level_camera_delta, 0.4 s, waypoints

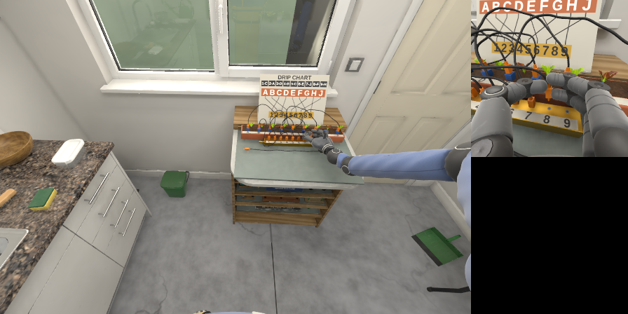R 449 782 933, -14 22 97, 99 6 13, 1, tips 0 -15 159, 15 4 159, -15 13 160. Base. Camera 1711, 0 73 68, 100 1 0

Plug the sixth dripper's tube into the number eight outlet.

R502507494502498500499t500514491i500490494m500487493 B500500500
